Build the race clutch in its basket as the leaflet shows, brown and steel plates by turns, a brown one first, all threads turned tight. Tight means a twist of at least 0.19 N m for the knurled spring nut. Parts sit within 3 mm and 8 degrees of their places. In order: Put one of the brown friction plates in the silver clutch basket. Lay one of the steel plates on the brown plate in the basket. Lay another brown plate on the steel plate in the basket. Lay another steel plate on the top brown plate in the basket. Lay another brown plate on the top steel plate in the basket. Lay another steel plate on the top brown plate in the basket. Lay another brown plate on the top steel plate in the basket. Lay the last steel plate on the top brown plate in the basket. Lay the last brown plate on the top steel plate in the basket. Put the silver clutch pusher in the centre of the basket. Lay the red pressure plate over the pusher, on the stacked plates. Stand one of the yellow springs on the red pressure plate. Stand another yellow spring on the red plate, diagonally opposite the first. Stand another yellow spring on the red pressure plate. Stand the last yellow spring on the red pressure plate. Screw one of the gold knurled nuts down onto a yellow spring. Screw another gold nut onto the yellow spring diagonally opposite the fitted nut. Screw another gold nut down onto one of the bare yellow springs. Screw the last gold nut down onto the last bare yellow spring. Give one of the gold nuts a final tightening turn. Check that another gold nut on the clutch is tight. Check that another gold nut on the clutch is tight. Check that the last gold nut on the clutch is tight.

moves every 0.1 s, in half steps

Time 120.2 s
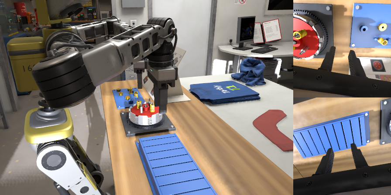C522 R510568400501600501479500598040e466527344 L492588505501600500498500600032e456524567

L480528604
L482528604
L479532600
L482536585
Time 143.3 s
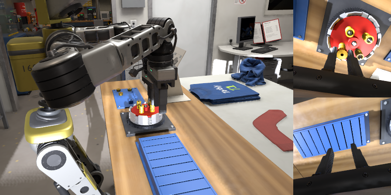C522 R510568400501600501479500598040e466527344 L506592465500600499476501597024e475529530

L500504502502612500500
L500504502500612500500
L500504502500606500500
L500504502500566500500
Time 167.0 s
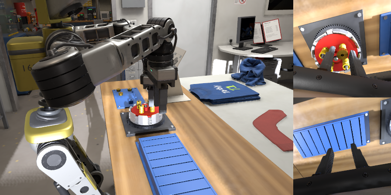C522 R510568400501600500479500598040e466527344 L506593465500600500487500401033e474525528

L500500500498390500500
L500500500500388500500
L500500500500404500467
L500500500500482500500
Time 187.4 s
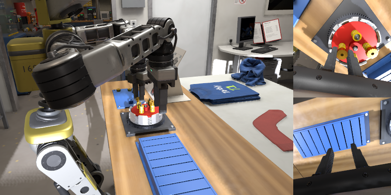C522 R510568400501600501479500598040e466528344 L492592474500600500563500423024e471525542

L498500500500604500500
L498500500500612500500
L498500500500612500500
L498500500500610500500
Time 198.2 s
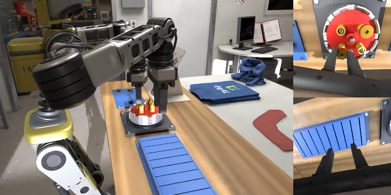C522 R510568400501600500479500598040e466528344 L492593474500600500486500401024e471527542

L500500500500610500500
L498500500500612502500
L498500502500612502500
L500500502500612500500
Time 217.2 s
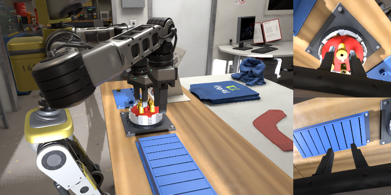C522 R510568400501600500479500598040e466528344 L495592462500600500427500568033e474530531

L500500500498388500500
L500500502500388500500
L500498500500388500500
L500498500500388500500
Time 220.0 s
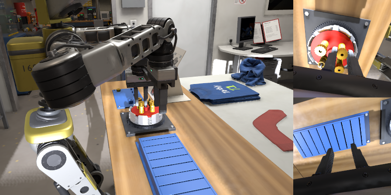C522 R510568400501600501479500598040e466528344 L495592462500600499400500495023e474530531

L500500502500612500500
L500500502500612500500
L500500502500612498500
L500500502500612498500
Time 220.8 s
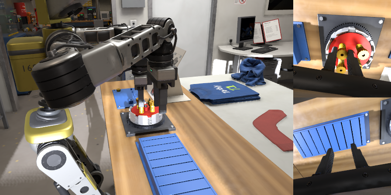C522 R510568400501600501479500598040e466528344 L495592462500600499506501600023e474530532

L502500502500612500500
L502500500500610498500
L502500500500602498500
L502500500500566500500
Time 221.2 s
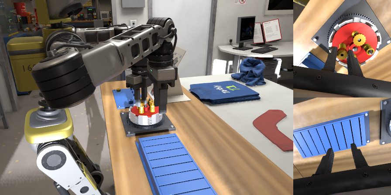C522 R510568400501600500479500598040e466528344 L495592462500600499574500568023e474531532

hold
hold
hold
L502500500500454500510
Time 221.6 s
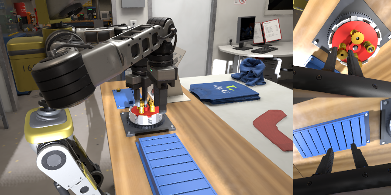C522 R510568400501600500479500598040e466528344 L495592462500600500574500567023e474531531

L502500500500406500500
L500500500500388500500
L498500500500388500500
L498500500500390500500
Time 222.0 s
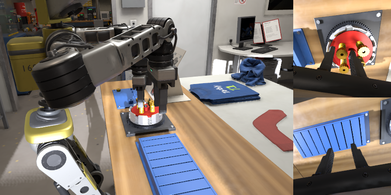C522 R510568400501600500479500598040e466528344 L495592462500600500501500600033e474530531

L500500500500390500500
L500500500500388500500
L500500500498388500500
L500500500498390500500
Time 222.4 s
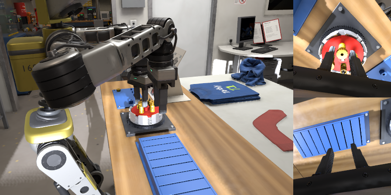C522 R510568400501600500479500598040e466528344 L495592462500600499427501568033e474530531

L500500500500390500500
L500500500500388500500
L500500500500388500500
L500500500498390500500
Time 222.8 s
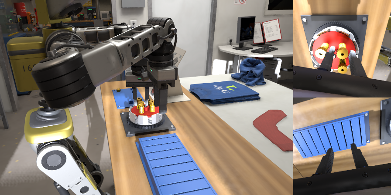C522 R510568400501600500479500598040e466528344 L495592463500600500400500491033e474530531

L500500498498390500500
L500500500500388500500
L500500500500388502500
L500500500500388500500
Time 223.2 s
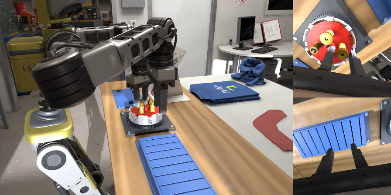C522 R510568400501600500479500598040e466528344 L495592462500600500440500420033e474529531

L500500500500390500500
L500500500500390500500
L500500500498388500500
L500500500500388500500
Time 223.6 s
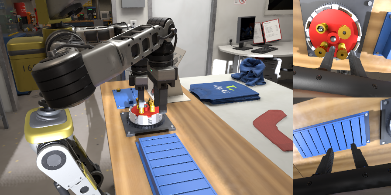C522 R510568400501600500479500598040e466528344 L495592462500600499519499402033e474529531

L500500500500390500500
L500500500500390500500
L500500500500404500467
L500500500500480500500
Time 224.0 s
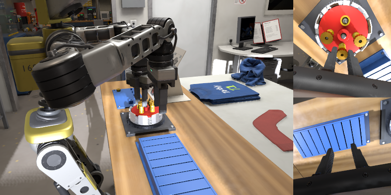C522 R510568400501600500479500598040e466528344 L495592462501600500578499437024e474528531

L500500500500564500500
L500500500500604500500
L500500500500612500500
L500500500500612500500
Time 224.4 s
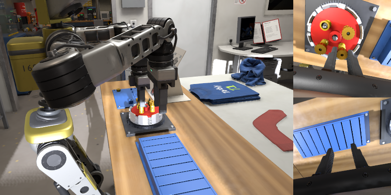C522 R510568400501600500479500598040e466528344 L495592462500600499514499401024e474528531

L500500500500612500500
L500500500500610500500
L500500500500610500500
L500500500500612500500
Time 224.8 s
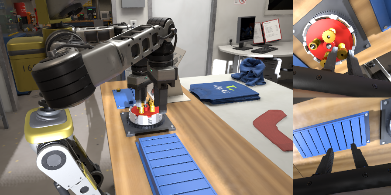C522 R510568400501600501479500598040e466528344 L495592462500600499436499423024e474529531

L500500502500612498500
L500500502500612498500
L500500502502610498500
L500500502502610500500
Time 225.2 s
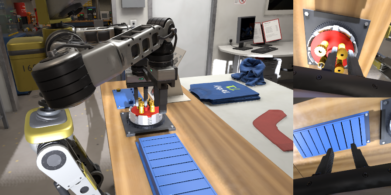C522 R510568400501600501479500598040e466528344 L495592462500600499400500495024e474530531

L500500502502612500500
L500500502502612498500
L500500502500612498500
L500500502500612500500
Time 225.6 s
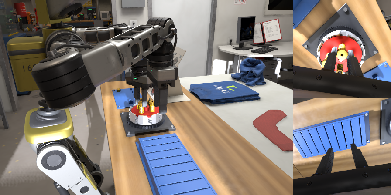C522 R510568400501600501479500598040e466528344 L495592462500600499430500572024e474530531

L502500502500610500500
L502500502500610498500
L502500502500612498500
L502500502500612498500
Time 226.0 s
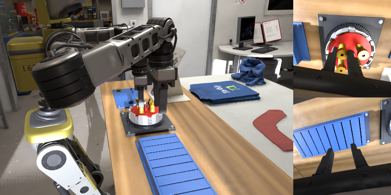C522 R510568400501600501479500598040e466528344 L495592462500600499506501600024e474531531

L502500502500610498500
L502500500500610498500
L502500500500604498500
L502500500500566498500
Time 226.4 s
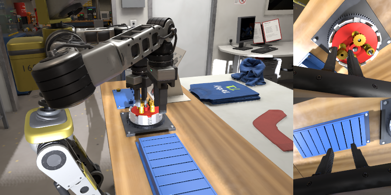C522 R510568400501600500479500598040e466528344 L495592462500600499574501568024e474531532

hold
hold
L502500500500500500500
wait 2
L502500500500454500510
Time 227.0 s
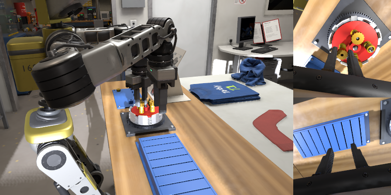C522 R510568400501600500479500598040e466528344 L495592462500600499574501567024e474531532

L502500500500406500500
L500500500500388500500
L498500500500388500500
L500500500500390500500
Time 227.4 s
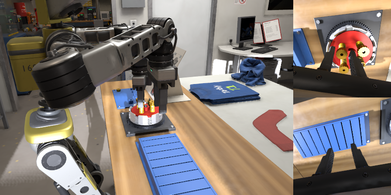C522 R510568400501600500479500598040e466528344 L495592462501600500501500600034e474530532

L500500500500390502500
L500500500498388502500
L500500500500388500500
L500500500500390500500
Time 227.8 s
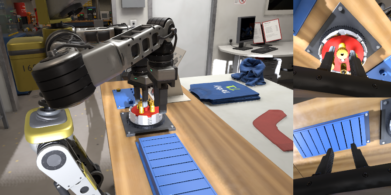C522 R510568400501600500479500598040e466528344 L495592462500600500427500568034e474530531

L500500500500390500500
L500500500500388500500
L500500500500388500500
L500500500498388500500
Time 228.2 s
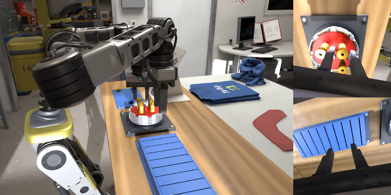C522 R510568400501600500479500598040e466528344 L495592462500600500400500491034e474530531

L500500500498390500500
L500500500500390500500
L498500498500388500500
L498500498500388500500
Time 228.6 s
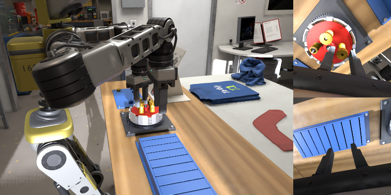C522 R510568400501600500479500598040e466528344 L495592462501600499440500420034e474529531

L500500500500390500500
L500500500500390500500
L500500500500388500500
L500500500498388500500
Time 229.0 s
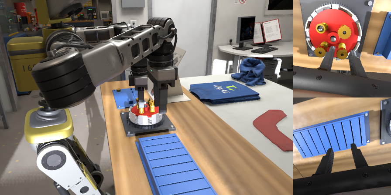C522 R510568400501600500479500598040e466528344 L495592462501600500519500402034e474529531

L500500500498390500500
L500500502500390502500
L500500500500404502467
L500500500500480500500
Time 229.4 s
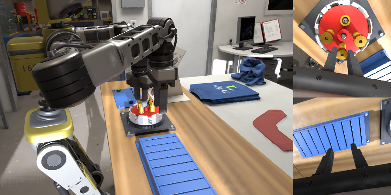C522 R510568400501600500479500598040e466528344 L495592462500600500578500437024e474528531

L500500500500564500500
L500500500500604500500
L500500500500612498500
L500500500500612498500
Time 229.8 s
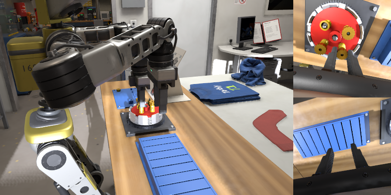C522 R510568400501600501479500598040e466528344 L495592462500600500514500401024e474529531

L500500500500612500500
L500500500500610500500
L500500500500610500500
L500500500500612500500
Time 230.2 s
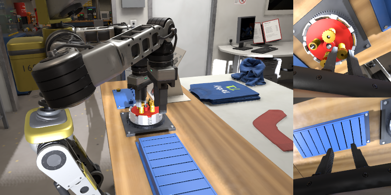C522 R510568400501600500479500598040e466528344 L495592462500600500436500423024e474529531

L500500502500612498500
L500500502500612498500
L500500502502610500500
L500500502502610500500
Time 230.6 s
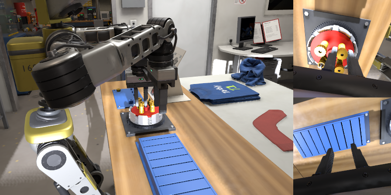C522 R510568400501600501479500598040e466528344 L495592462500600500400500495024e474530531

L500500502500612498500
L500500502500612498500
L500500502502612498500
L500500502502612498500
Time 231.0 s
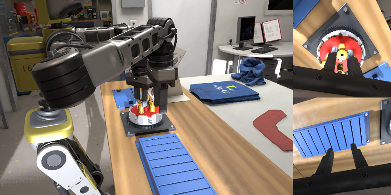C522 R510568400501600501479500598040e466528344 L495593462500600499430501572024e474530531

L500500502500610500500
L500500502500610500500
L502500502500612498500
L502500502500612498500
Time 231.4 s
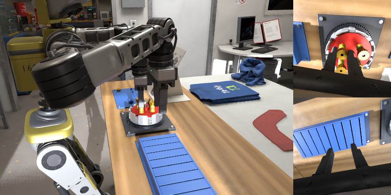C522 R510568400501600501479500598040e466528344 L495593462500600499506501600024e474531532

L502500500500610498500
L502500500500610498500
L502500500500604498500
L502500500500566498500
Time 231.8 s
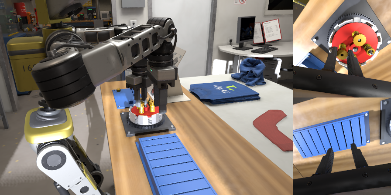C522 R510568400501600500479500598040e466528344 L495593462500600499574501568024e474531532

hold
L500500500500504500500
hold
hold
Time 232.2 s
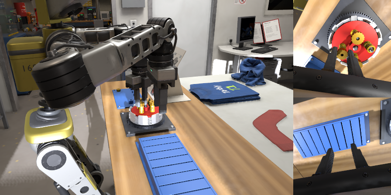C522 R510568400501600500479500598040e466528344 L495593462500600499577501564024e474531532

L502500500500452500510
L502500500500406500500
L500500500500390500500
L498500500500390500500
